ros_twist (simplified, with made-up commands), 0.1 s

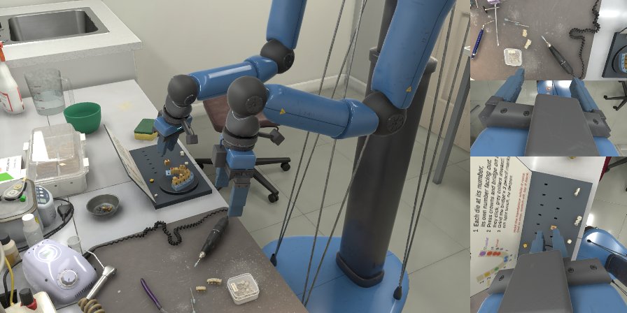R 497 -219 85, 15 -40 -91, -93 -36 1, 19. L 482 157 164, 17 -3 -98, -19 -98 0, 94. Base. Camera 795 811 716, -38 -76 -53, -89 45 -1

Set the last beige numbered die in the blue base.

right_twist: {linear: {x: -0.010, y: -0.074, z: -0.022}, angular: {x: -0.03, y: -0.08, z: -1.11}}
right_gripper: {position: 0.019}
left_twist: {linear: {x: 0.000, y: 0.000, z: 0.000}, angular: {x: 0.00, y: 0.00, z: 0.00}}
left_gripper: {position: 0.094}
cmd_vel: {linear: {x: 0.000, y: 0.000}, angular: {z: 0.00}}
